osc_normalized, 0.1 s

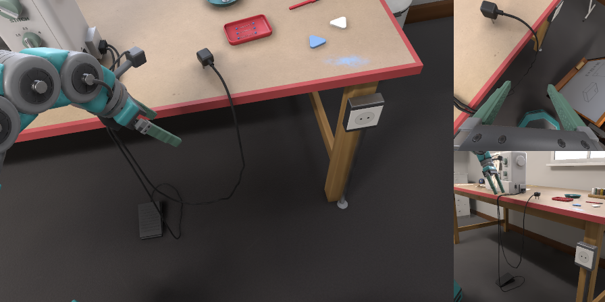R 527 48 807, 41 -11 -91, -24 -97 1, 80. Camera 292 -387 1379, 38 42 -82, 61 -78 -12

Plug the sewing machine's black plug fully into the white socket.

[0.116, 0.063, 0.039, -0.013, -0.091, -0.049, -1.00]
